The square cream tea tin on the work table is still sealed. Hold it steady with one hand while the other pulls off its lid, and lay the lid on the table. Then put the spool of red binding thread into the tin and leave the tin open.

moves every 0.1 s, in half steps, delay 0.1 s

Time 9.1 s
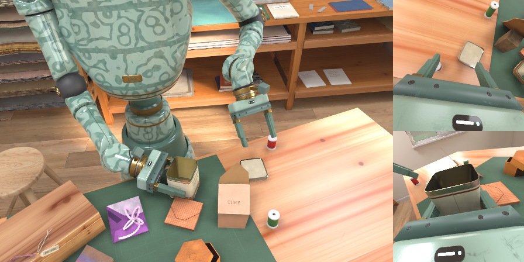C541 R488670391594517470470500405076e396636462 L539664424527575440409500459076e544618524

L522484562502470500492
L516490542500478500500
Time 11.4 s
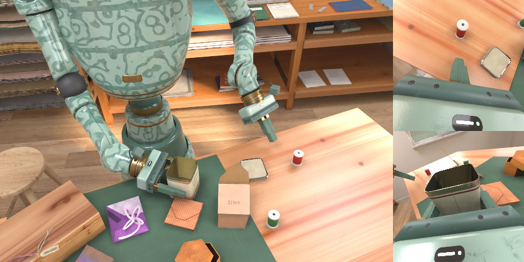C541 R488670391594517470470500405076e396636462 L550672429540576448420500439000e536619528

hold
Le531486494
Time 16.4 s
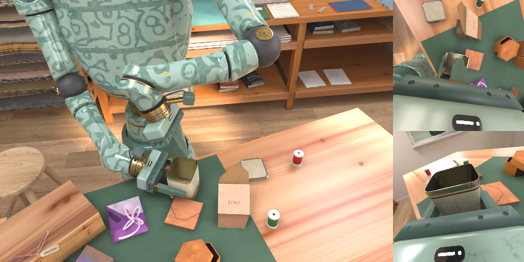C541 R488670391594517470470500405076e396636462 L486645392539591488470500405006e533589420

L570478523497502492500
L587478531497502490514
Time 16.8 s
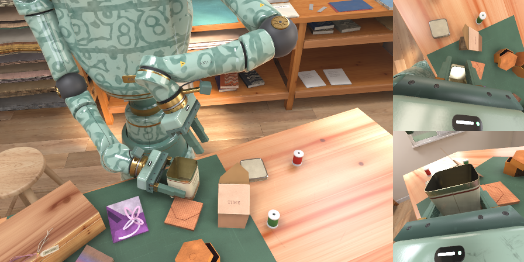C541 R488670391594517470470500405076e396636462 L499641396543589485468499405033e545584424

L599504536498504488500
L599512534498504488511
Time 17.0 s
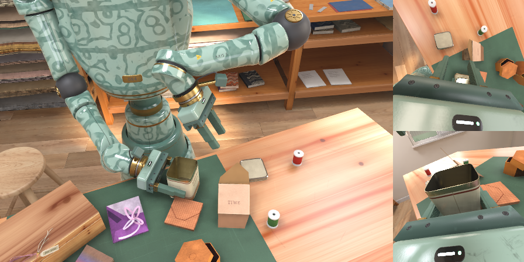C541 R488670391594517470470500405076e396636462 L510640399547587483468499405046e553583430

L597522534496502486500
L595530534496502486506
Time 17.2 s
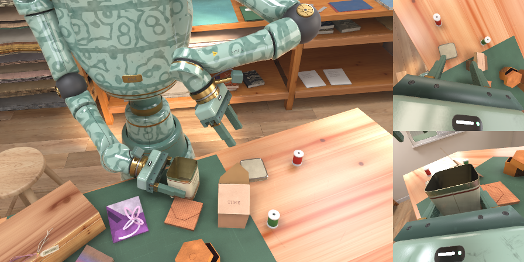C541 R488670391594517470470500405076e396636462 L520641403550585482466500406057e561583438

L593538532496502488500
L587544531497502490503
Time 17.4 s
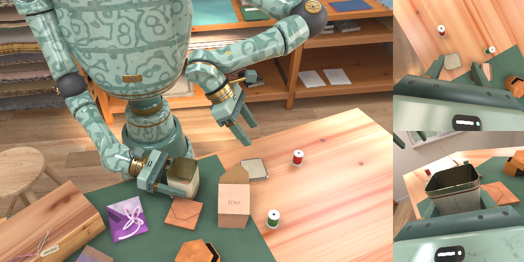C541 R488670391594517470470500405076e396636462 L531644406554582480465500406063e566585446

L582550530497502490500
L574552527497504490500
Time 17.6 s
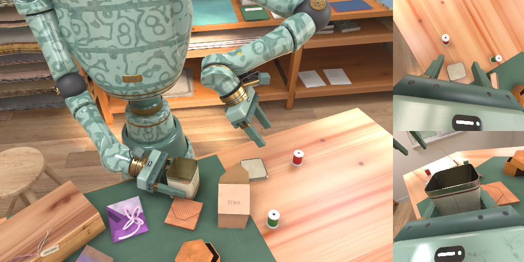C541 R488670391594517470470500405076e396636462 L540649409556580479465500406066e571585454

L561548522497504492500
L548538516497502494500
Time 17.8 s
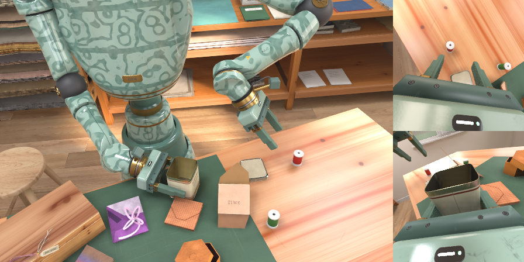C541 R488670391594517470470500405076e396636462 L549655412558578477464500407066e574585460

L532526512499500496500
L519514508499500496503
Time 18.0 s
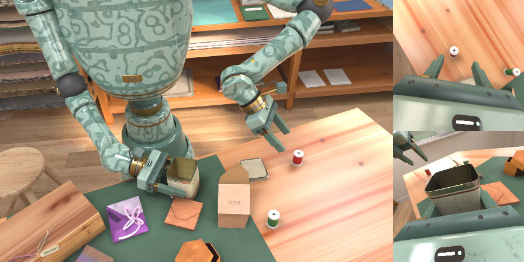C541 R488670391594517470470500405076e396636462 L554659414560576476463500407066e575585463

L511506505
L504504501
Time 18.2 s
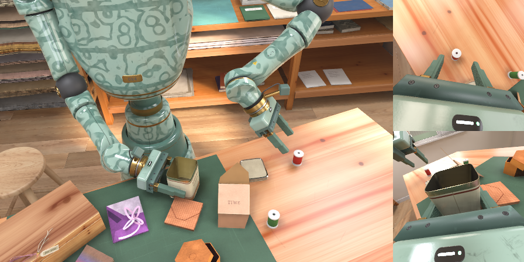C541 R488670391594517470470500405076e396636462 L556661415561575476463500407069e575585464

hold
hold
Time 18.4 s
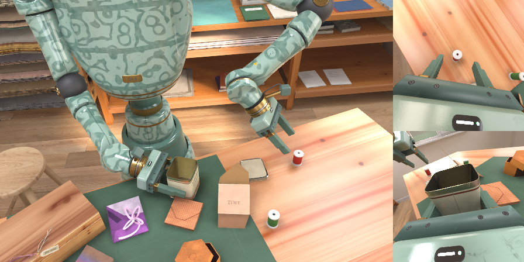C541 R488670391594517470470500405076e396636462 L557662415561575476463500407069e575585465

L500498500
hold
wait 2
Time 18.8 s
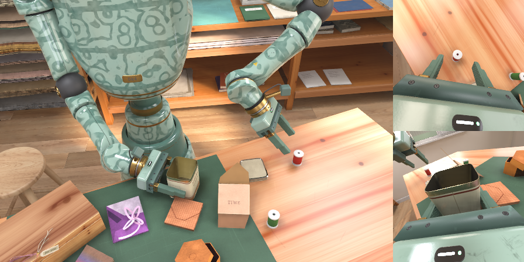C541 R488670391594517470470500405076e396636462 L557662415561575476463500407069e575585465

L514518496500500500493
L528536494500500502491
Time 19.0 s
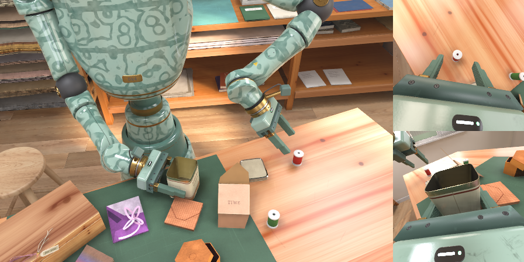C541 R488670391594517470470500405076e396636462 L557662415561575475463500407067e575585465

L531540494
L527534492
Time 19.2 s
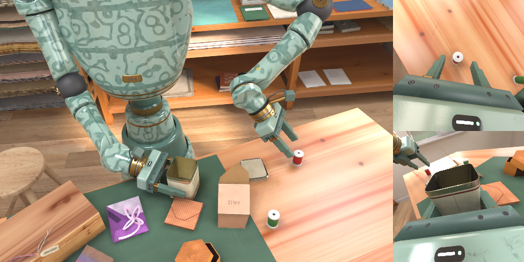C541 R488670391594517470470500405076e396636462 L561667414561576476463500407060e575585465

L521528493
L517522494
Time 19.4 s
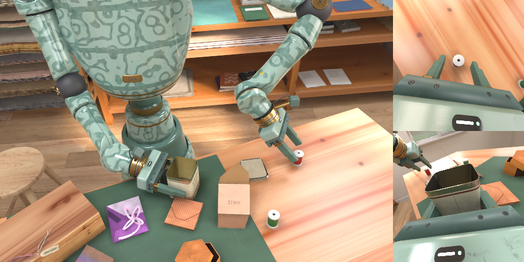C541 R488670391594517470470500405076e396636462 L563670413561576476463500407060e575586465

L510512497
hold
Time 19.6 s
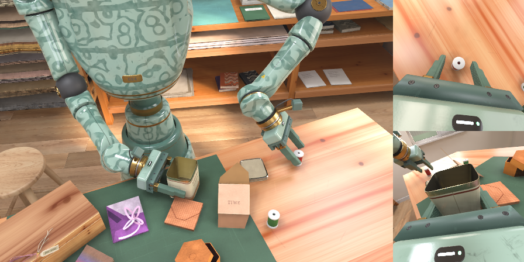C541 R488670391594517470470500405076e396636462 L565673412561576476463500407060e575587465

hold
L498498500500502500460
L500498500500502500460
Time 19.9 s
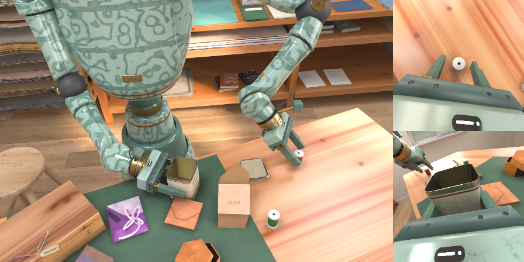C541 R488670391594517470470500405076e396636462 L565673412561576476463500407060e575587465

L500500500500500500460
L500500500500500500473
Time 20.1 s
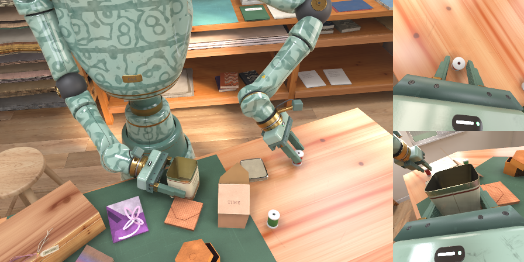C541 R488670391594517470470500405076e396636462 L565673412560576475462500407027e575587465

hold
hold
L498474500500498500500
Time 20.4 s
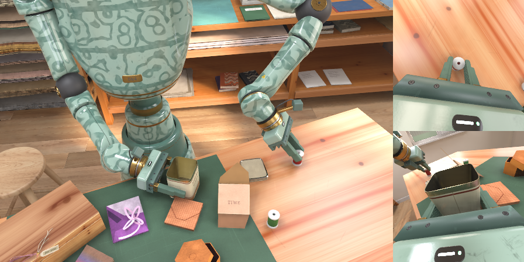C541 R488670391594517470470500405076e396636462 L565673412560576475462500407026e575587465

L494448499
L483432494
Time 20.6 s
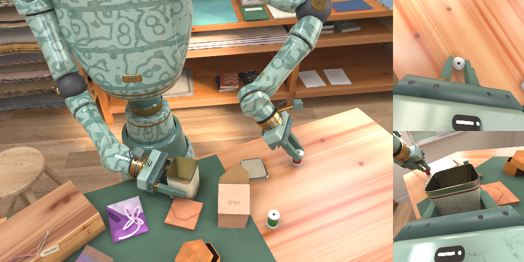C541 R488670391594517470470500405076e396636462 L565671412560576475462500407026e575586465

L469430492502498502500
L446428485503496506500
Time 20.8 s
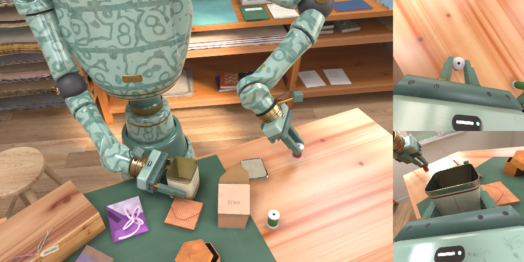C541 R488670391594517470470500405076e396636462 L563663412560576475463500407026e576583466

L423432478503496508500
L410440473503498508500
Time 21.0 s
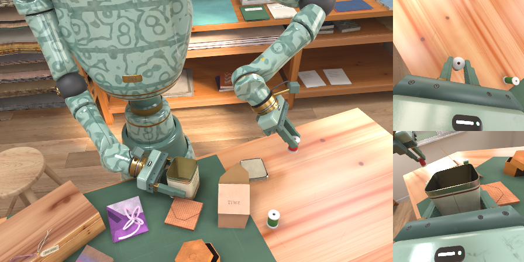C541 R488670391594517470470500405076e396636462 L558656411559577477464500407026e576582465

L403446470503498510500e471506429
L399454471504496512500e462502420
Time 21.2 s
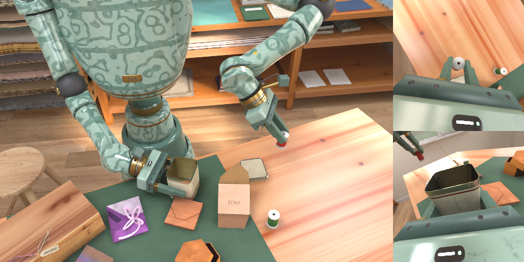C541 R488670391594517470470500405076e396636462 L549649408557579478464500407026e574583460

L395462469504496512500e453500413
L393472469504498512500
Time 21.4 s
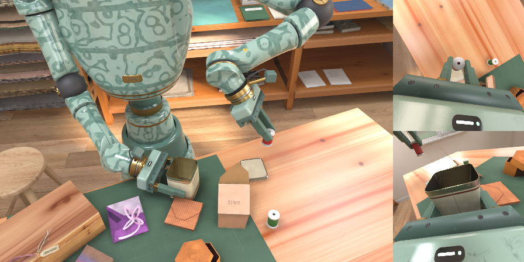C541 R488670391594517470470500405076e396636462 L538644405554582480465500406026e570583451

L391482470504498512500
L391490468504496512500
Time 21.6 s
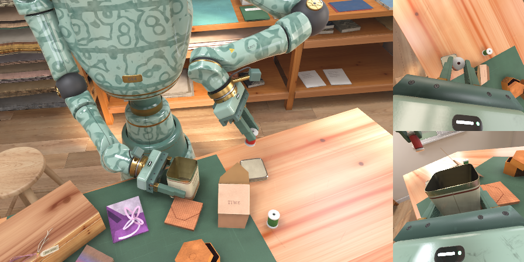C541 R488670391594517470470500405076e396636462 L527641402551584481466500406026e564583442

L389498470504496512500
L391508470504498512500
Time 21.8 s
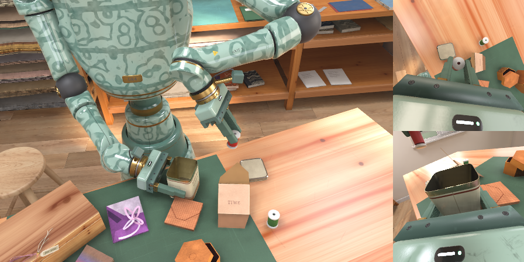C541 R488670391594517470470500405076e396636462 L515639399548586483468500405026e556582433

L397516471504498512500e421524454
L412520475503498510500
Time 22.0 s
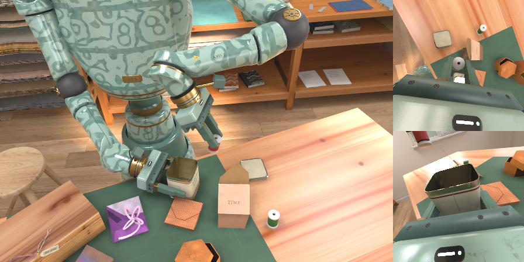C541 R488670391594517470470500405076e396636462 L503640396545588485469500405026e547582426

L429522481501500508500
L452516488501500506500
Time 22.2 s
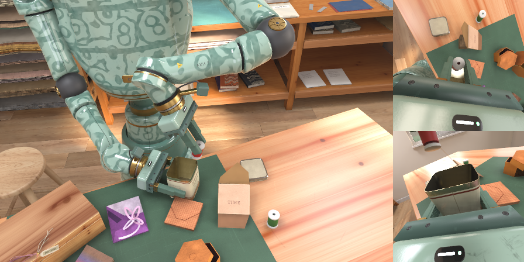C541 R488670391594517470470500405076e396636462 L493642394542590487470501405026e539585422

L471510494501500506500
L485506496
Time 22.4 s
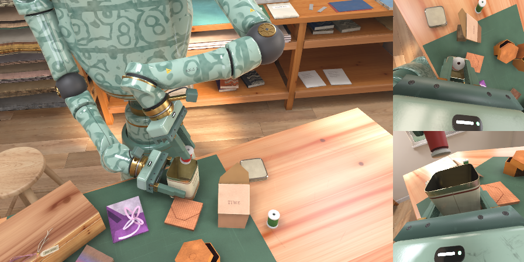C541 R488670391594517470470500405076e396636462 L487644392540591488470501405026e534587420

L494504497
hold
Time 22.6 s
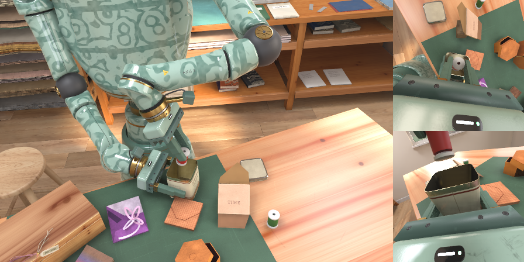C541 R488670391594517470470500405076e396636462 L485645392539591488470500405026e533588420

hold
hold
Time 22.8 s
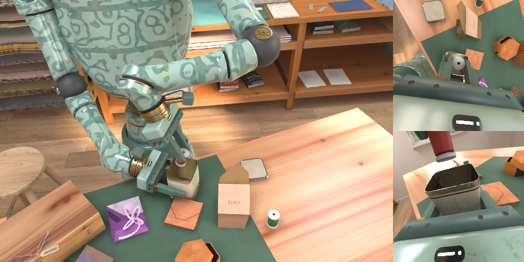C541 R488670391594517470470500405076e396636462 L485645392539591488470500405026e533588420

L498524502501500508500
L496548502504500516500
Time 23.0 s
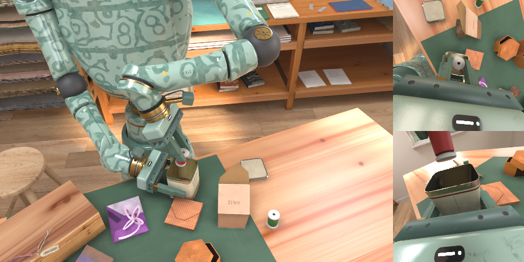C541 R488670391594517470470500405076e396636462 L485645391538592488470500405026e533588420

L500564502504500512500e507562535
L500568502501500506500
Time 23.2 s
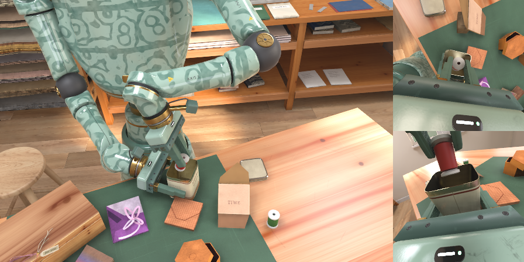C541 R488670391594517470470500405076e396636462 L484651392533594490470500405026e534593423

L498570502
L500566500
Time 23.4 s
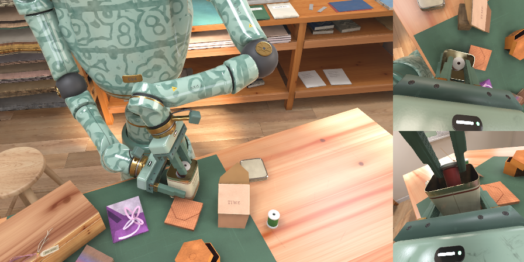C541 R488670391594517470470500405076e396636462 L484659392531595490470500405026e534599426

L500550500
L500534500
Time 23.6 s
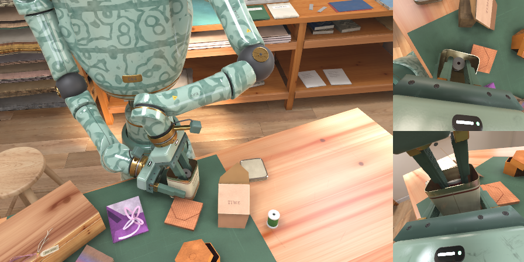C541 R488670391594517470470500405076e396636462 L485666392531594490470500405026e532604428

L500522502
L500516502
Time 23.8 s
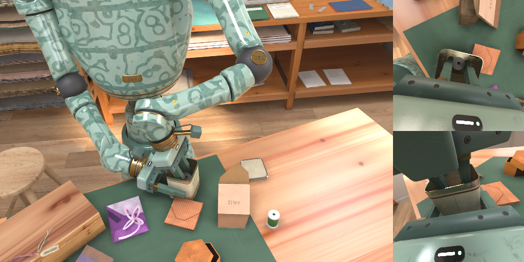C541 R488670391594517470470500405076e396636462 L484669392531595490470500405026e532606429

L500508500
hold
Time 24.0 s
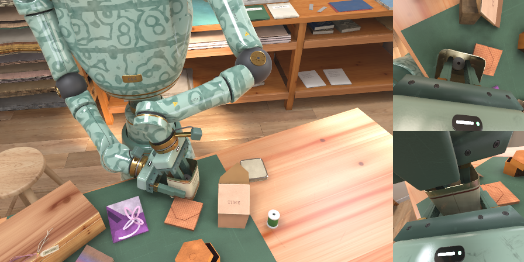C541 R488670391594517470470500405076e396636462 L484671392531595490470500405026e531607430

hold
L500502500500500500510
hold
